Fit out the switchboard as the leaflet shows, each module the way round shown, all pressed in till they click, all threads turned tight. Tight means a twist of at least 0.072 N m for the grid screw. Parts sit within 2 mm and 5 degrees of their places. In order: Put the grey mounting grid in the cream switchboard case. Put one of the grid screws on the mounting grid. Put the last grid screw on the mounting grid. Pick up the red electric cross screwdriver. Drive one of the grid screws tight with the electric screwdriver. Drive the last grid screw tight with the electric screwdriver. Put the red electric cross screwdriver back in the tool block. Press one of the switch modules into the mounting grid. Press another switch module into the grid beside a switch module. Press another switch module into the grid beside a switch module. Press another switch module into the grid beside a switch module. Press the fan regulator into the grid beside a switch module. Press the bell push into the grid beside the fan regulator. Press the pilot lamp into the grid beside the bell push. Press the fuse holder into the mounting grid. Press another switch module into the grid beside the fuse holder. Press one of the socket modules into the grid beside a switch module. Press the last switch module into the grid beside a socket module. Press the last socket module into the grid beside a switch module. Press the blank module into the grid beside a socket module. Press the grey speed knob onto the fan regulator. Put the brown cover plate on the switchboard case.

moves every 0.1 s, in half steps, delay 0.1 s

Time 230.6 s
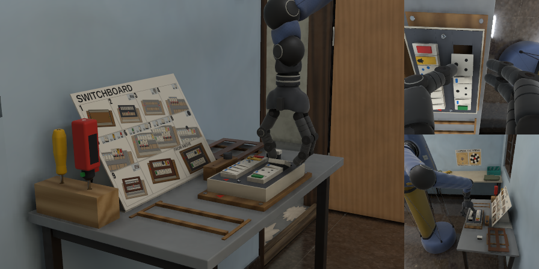C513 R554595588499600500584500446052t500462677i515537678m485537678e629461649

R506488491499500496500
R508480492497500495500t500521494
R507480496492498498500t500518494
R505478503487498501500t500517494
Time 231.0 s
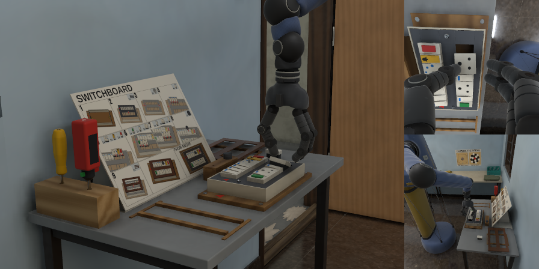C513 R553593588499600501584501446046t500469677i515537678m485537678e629459649

R501486515480498506500t500496500
R495496521475498510500t500481504
R494502525474498514500t500479505
R494502523474498514500t500485503
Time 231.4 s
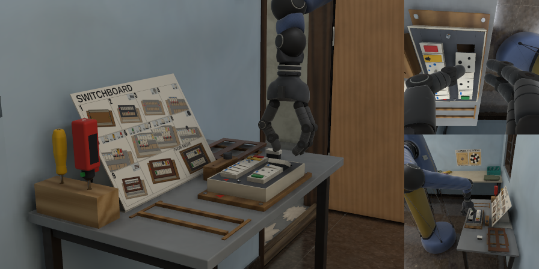C513 R553590591494599485585498447042t500472675i515537678m485537678e641458651

R495500521476498513500
R496498516481498512500
R498498508
R500498502497500503500
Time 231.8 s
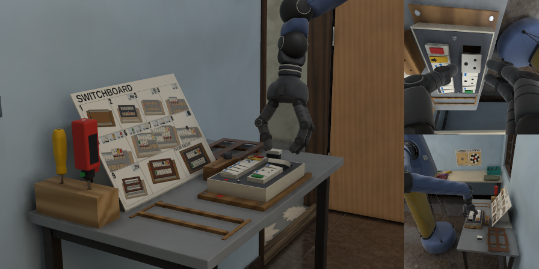C513 R552591595486594470586496449053t500462677i515537678m485537678e654459652

hold
hold
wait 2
R501500496
hold
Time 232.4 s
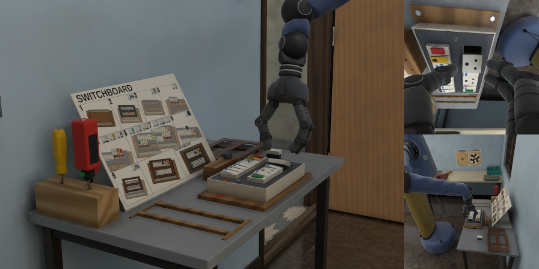C513 R552591595485594469586497449053t500462677i515537678m485537678e655459652

hold
hold
R500516492
R497534485500500502500
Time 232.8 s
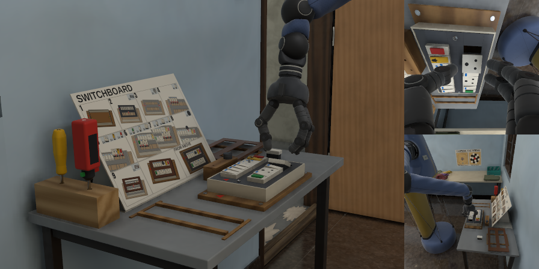C513 R551591595485594469586497449053t500462677i515537678m485537678e655459652

R495536485e482514498
R495526486e484508498
R496510491e494508499
hold
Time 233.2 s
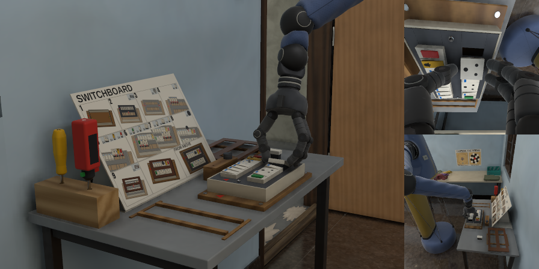C513 R550598593485594469586497449053t500462677i515537678m485537678e651462652

R502498499
hold
Rt500504500i500495500m500496500
Rt500505500m500495500
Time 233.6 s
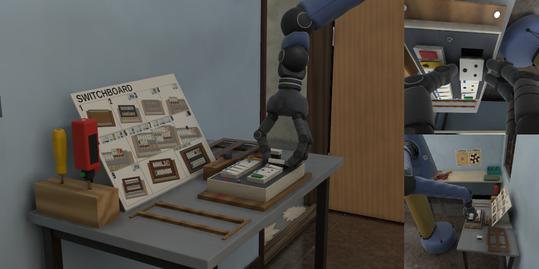C513 R551599592485594469586497449053t500462677i515537678m485537678e651462652

Rt500505500i500494500
Rt500505500i500494500m500495500
Rt500502500i500494500m500495500
Rt500500499i500499500
Rt500504499i500498499m500499500
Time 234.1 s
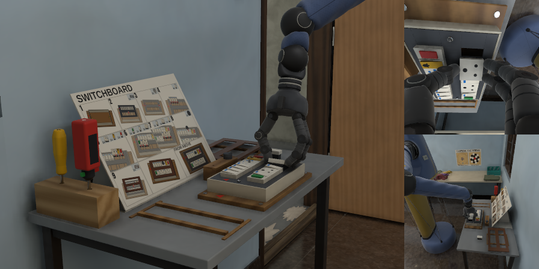C513 R551599592485594469586497449042t500466677i515531679m485531678e651462652

Rt500507498i500496498m500498499
R500496498t500510498i500494498m500496499
R502486500
R503476503m500494499
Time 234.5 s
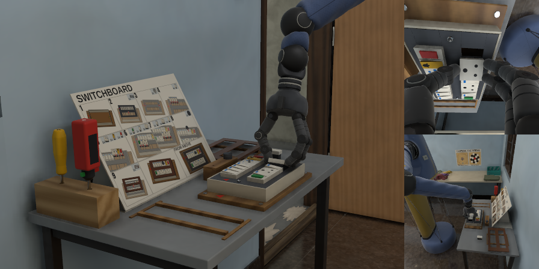C513 R550599592485594469586497449041t500467676i515531678m485531678e651462652

R503472503
R502474500502500499500
R500482498507500496500
R497490493512500493500
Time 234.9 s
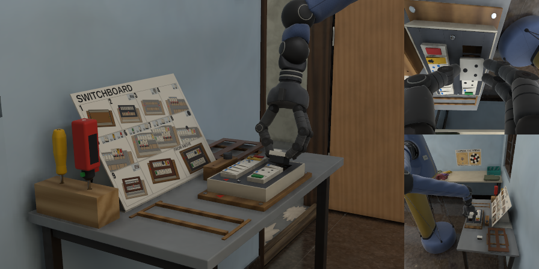C513 R551593594485594470586497449041t500468676i515531678m485531678e653460652

R496494491512500493500
R496494491514500493500
R498494491514500493500
R498494489514500493500
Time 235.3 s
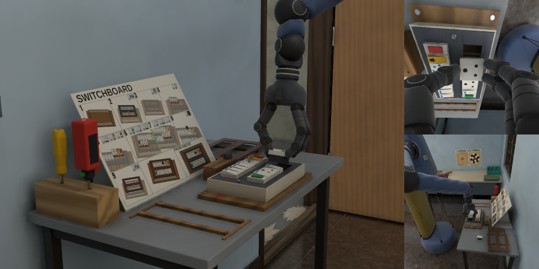C513 R550593593490597479586498449041t500468676i515531678m485531678e647459652

R498494491514500493500
R496494491512500493500
R496494491512500493500
R496494491514500491500
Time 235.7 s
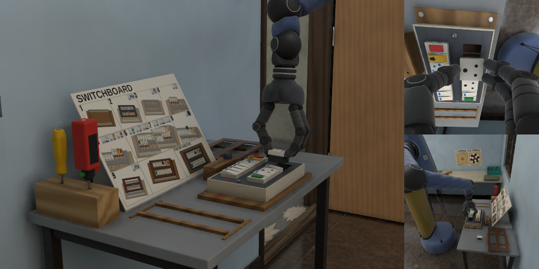C513 R550592592495599489586499448041t500468676i515531678m485531678e639459651

R498494491514500491500
R498494489514500493500
R498494491512502495500e455494489
R498494491510502494500
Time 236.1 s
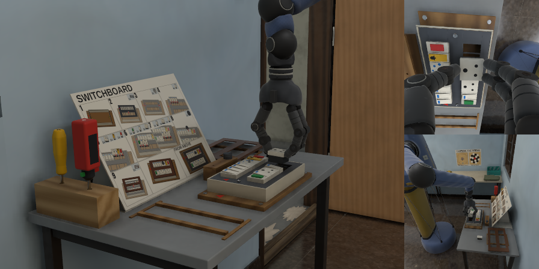C513 R549591590500600498585499448041t500468676i515531678m485531678e629458649

R499496496507500496500
hold
R500496498
hold
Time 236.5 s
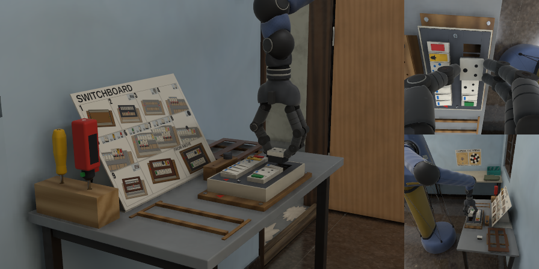C513 R549591590502600502585499448041t500468676i515531678m485531678e623457648

hold
hold
R500508498
R502516500
R502518500
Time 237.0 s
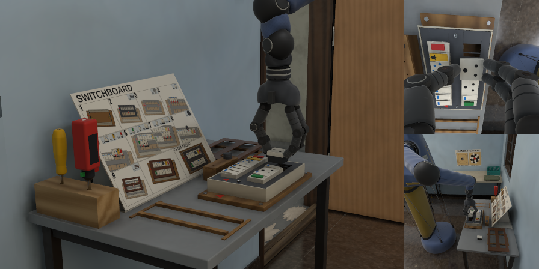C513 R549592590502600502585499448041t500468676i515531678m485531678e623458648

R500514498
hold
R501500496
hold
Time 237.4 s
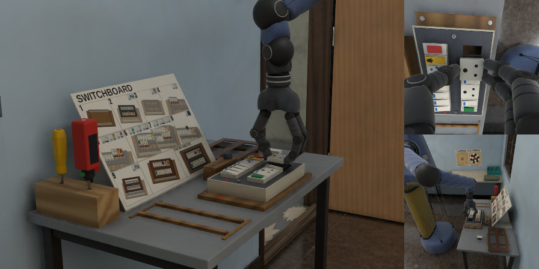C513 R549596591502600502585499448041t500468676i515531678m485531678e622460647

hold
R500500498
R500504498
R500508498
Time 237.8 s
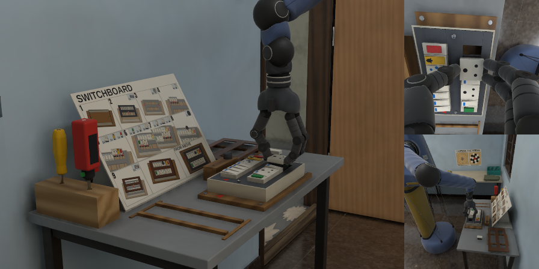C513 R549596590502600502585499448041t500468676i515531678m485531678e622460647

R500510498
R500510498
R500508498
R500504498
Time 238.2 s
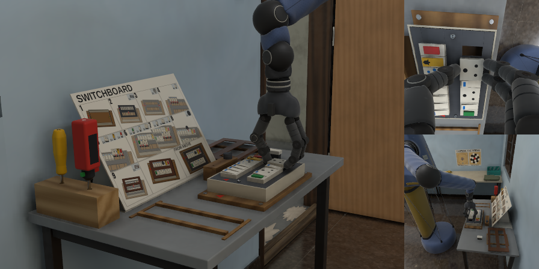C513 R549599590502600502585499448041t500468676i515531678m485531678e622462647

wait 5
R500496498
Rm500493498
hold
R500496498
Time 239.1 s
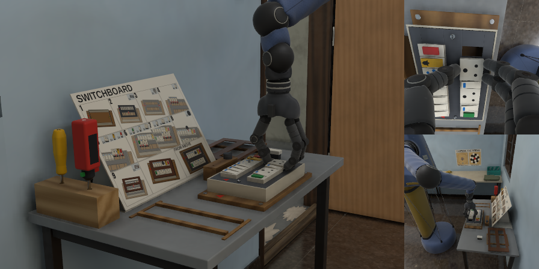C513 R549599591502600502585499448041t500468676i515531678m485531678e622462647

hold
Rt500506499i500495500m500495499
Rt500502500i500498500m500498500
Rt500499500i500501500m500501500
Rt500498500i500502500m500502500
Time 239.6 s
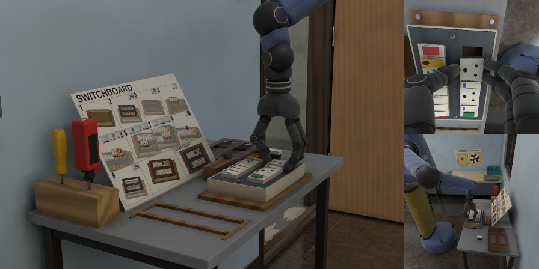C513 R549599591502600502585499448041t500468677i515531678m485531678e622462647

Rt500497500i500503500m500503500
Rt500496500i500504500m500504500
Rt500496500i500504500m500504500
hold
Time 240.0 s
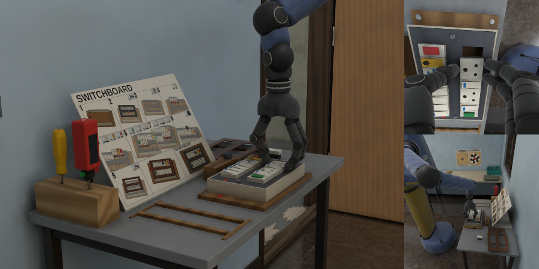C513 R549599591502600502585499448047t500464677i515534678m485534678e622462647

hold
hold
R500494498
R503482497498500501500
R505472495495500503500
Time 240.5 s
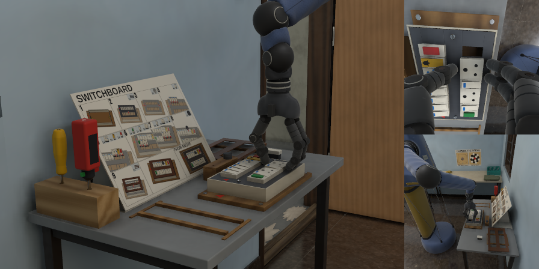C513 R549599591502600502585499448053t500462677i515537679m485537678e622462647

R517476488494500499500
R529486482494500492500
R532494479494500490500e502498500
R530500478496500493500e500498500
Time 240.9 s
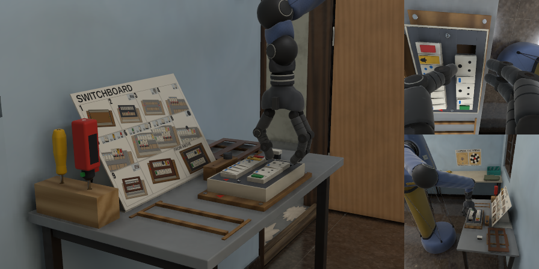C513 R553595589503600498585496448053t500462677i515537679m485537678e626460648

R518508484497500495500
R508514492
R503516497
R505518497
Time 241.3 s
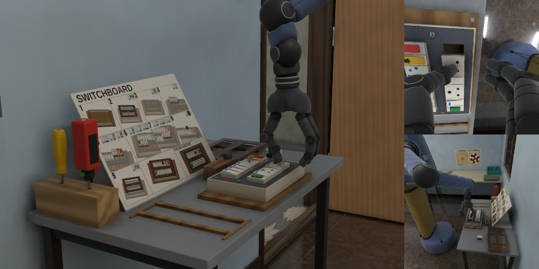C513 R557596586507600496585492448052t500462676i515537679m485537678e625460648

R505518497
hold
hold
R505490497t500497502
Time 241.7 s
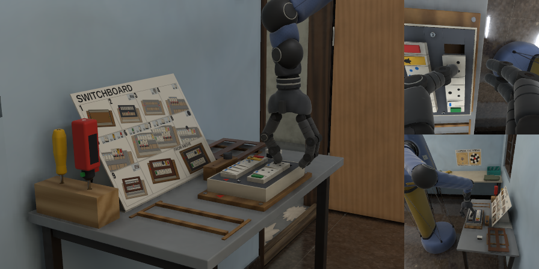C513 R556597586505600497585494447051t500463676i515537679m485537678e626461648

R506468499
R501454515t500499501
R499458531t500501500
R498478559500500500500
